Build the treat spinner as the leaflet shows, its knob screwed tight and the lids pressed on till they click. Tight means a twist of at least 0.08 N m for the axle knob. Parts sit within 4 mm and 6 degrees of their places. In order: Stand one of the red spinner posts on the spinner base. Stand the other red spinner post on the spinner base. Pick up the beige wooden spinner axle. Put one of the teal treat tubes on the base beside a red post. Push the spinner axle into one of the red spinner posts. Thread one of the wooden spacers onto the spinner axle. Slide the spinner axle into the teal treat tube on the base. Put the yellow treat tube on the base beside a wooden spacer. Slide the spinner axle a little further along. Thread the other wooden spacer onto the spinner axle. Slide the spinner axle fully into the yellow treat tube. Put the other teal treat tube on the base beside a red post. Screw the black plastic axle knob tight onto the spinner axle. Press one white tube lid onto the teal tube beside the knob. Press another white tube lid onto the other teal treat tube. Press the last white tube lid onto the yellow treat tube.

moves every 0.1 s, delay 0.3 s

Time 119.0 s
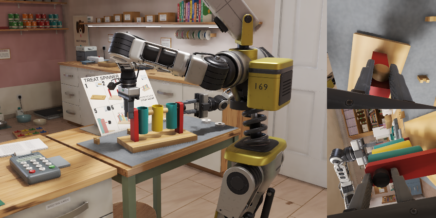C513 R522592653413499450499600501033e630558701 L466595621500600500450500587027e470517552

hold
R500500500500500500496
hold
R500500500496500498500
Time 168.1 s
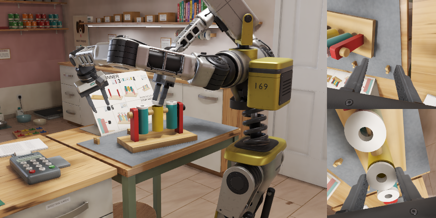C513 R495583638473595484551500414048e562486667 L442577593524591535414536464046e473520517

R500502499506500490500
R500502499506500489500
R500502500506500489500
R500502500506500490500
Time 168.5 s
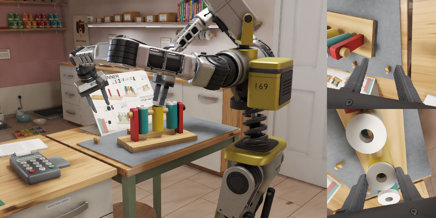C513 R495584638478597488551500414048e560486665 L442577593524591535414536464046e473520517

R500502500505500492500
R500502500504500494500
R499502500
R499501500500501499500
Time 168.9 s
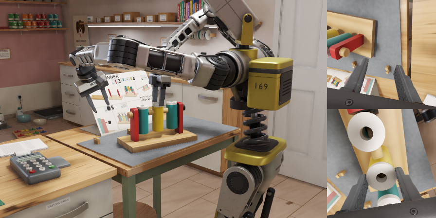C513 R495585638494600497551500414048e554488660 L442577593524591535414536464046e473520517

R499501500499500499500
R499501500499500499500
hold
R500501500499500500500
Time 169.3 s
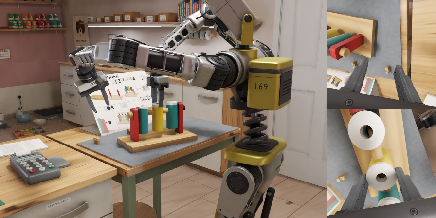C513 R495585638499600500550500414048e552490657 L442577593524591535414536464046e473520517

hold
hold
R499503500
R499505500501500500500
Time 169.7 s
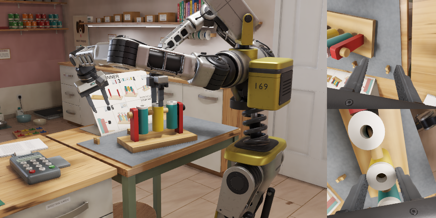C513 R495586638500600499550499414048e551490658 L442577593524591535414536464046e473520517

R499507500
R500508500
R500509500500500500500
R500509500
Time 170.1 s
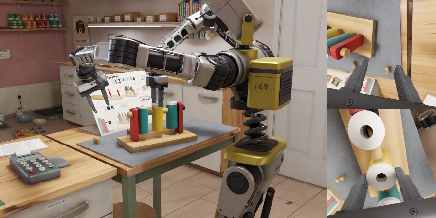C513 R495586638500600499550499414048e551491658 L442577593524591535414536464046e473520517

hold
R500509500
hold
hold
R501506500
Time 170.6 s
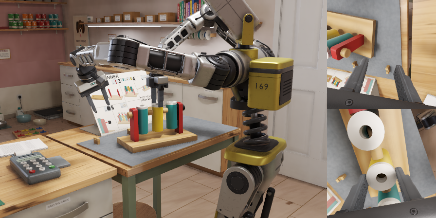C513 R495586638500600500550500414048e551491657 L443577593524591535414536464046e473520517

R501504500
hold
R500504500500500500518
hold
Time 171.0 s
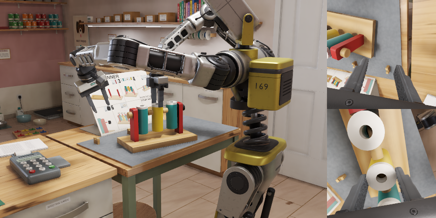C513 R495586638500600500550500414048e551491657 L442577593524591535414536464046e473520517

hold
R500500501
hold
hold
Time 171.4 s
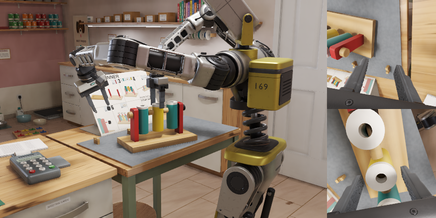C513 R495587638500600499550500414066e551491657 L442577593524591535414536464046e473520517

R500500500
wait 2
R501486502499500500500
R503474508498501501500
R509474526495501503500
